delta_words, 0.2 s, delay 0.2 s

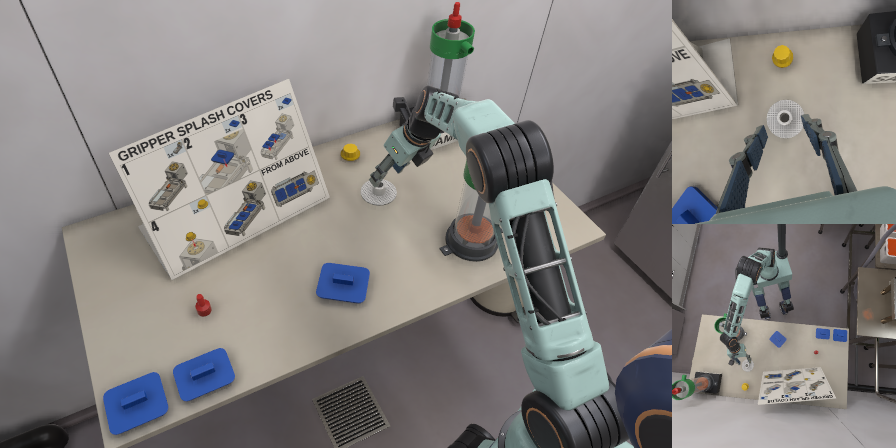R 108 907 945, -26 91 32, 78 0 63, 62. Camera 999, -1 76 65, 100 1 0

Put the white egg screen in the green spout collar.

R left 12 down 43 away 16 tipaway 0
